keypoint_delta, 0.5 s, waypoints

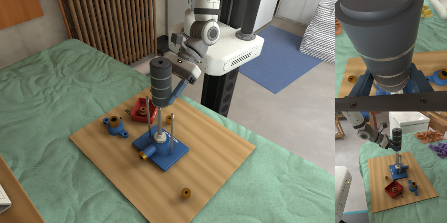R -15 480 546, -56 58 -59, -72 1 69, 58. Camera 1538, 0 71 70, 100 0 0

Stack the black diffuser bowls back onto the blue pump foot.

R492618501493499506507499493
